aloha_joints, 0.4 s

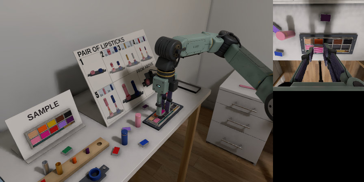R joints 36 105 -75 115 -70 96 82, 607 173 50, 0 0 -100, 0 -100 0, 30. Torso joints 574. Base. Camera 273 775 529, 52 -68 -51, -78 -62 2
[0.630, 1.833, -1.315, 2.009, -1.223, 1.679, 1.428, 0.25, 0.574, 0.000, 0.000, 0.000]

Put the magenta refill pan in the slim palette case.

[0.632, 1.824, -1.329, 2.019, -1.235, 1.668, 1.431, 0.22, 0.574, 0.000, 0.000, 0.000]
